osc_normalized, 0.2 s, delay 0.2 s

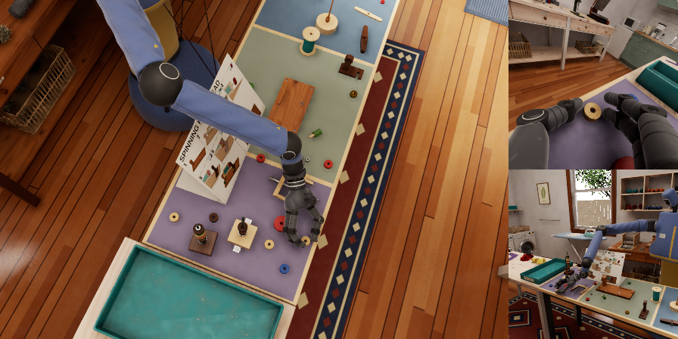R 1145 -453 25, 70 -54 -47, -46 -84 28, 34, tips 0 -29 176, 15 27 178, -15 28 178. Base. Camera 1157 -827 1430, -20 30 -93, 78 63 3

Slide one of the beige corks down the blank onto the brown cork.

[-0.001, 0.000, -0.005, 0.000, 0.000, 0.000, 0.53, 0.000, 0.000, 0.000, 0.000, 0.000, 0.000, 0.000, 0.000, 0.000, 0.000, 0.000, 0.000]
